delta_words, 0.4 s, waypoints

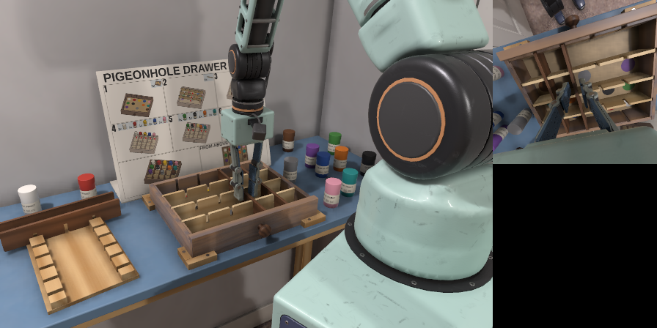R 7 428 748, 0 100 0, -86 0 -51, 24. Camera 489, 1 44 90, 100 -2 0

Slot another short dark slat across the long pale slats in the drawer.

R left 54 up 60 near 12 ccw 15 close 1
